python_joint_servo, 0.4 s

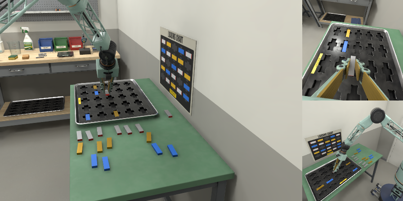R joints -39 52 92 65 29 -107, 686 732 83, -1 56 -83, 100 0 -1, 21. Torso joints 227. Base. Camera 534 -812 651, 26 88 -39, 96 -28 0
arm.servo_j([-0.689, 0.912, 1.601, 1.130, 0.503, -1.860])
arm.gripper.move(0.021)
torso.move(0.227)
base.move(0.000, 0.000, 0.000)

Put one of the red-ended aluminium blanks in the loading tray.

arm.servo_j([-0.766, 0.994, 1.393, 0.994, 0.512, -1.625])
arm.gripper.move(0.010)
